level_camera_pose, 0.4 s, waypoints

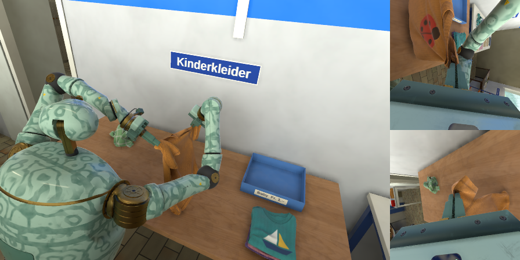R 28 540 973, -33 74 58, 81 54 -23, 2. L -123 509 742, 80 57 -17, 44 -76 -47, 3. Base. Camera 1665, 3 51 86, 100 -6 0
R507635493467574558581554477002 L469627435580557483544424453003 B500500500

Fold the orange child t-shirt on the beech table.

R491648498472579555581550469000 L453641441571568485557431455000
